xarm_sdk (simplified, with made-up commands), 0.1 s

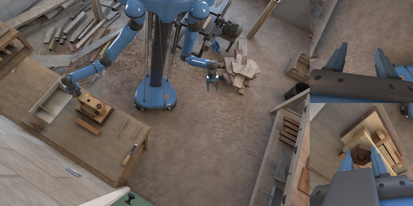R 425 -720 1058, -1 -1 -100, -53 85 0, 39. L 420 421 1117, 49 24 -84, -16 -92 -35, 60. Base. Camera 1107 -163 2443, -39 6 -92, 3 100 5
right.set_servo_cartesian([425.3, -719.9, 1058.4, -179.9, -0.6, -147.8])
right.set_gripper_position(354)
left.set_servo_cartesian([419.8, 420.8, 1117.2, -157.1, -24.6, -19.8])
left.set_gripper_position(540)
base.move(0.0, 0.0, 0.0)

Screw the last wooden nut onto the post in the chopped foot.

right.set_servo_cartesian([423.4, -722.9, 1058.0, -179.3, -0.4, -162.8])
right.set_gripper_position(0)
left.set_servo_cartesian([419.2, 420.5, 1117.6, -157.1, -24.7, -19.8])
base.move(-0.1, 0.2, 0.0)
